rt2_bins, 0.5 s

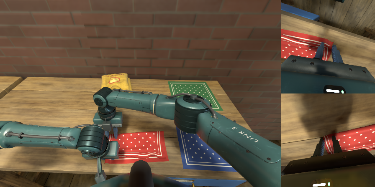R 412 131 835, -18 -1 -98, 4 -100 1, 26. L 318 130 834, 17 -1 -99, -2 100 -2, 26. Base. Head 0 42. Camera 112 0 1361, 74 0 -67, 0 -100 0

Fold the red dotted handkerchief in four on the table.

0 128 125 127 127 127 126 215 128 124 128 130 128 129 214 128 128 128 128 128
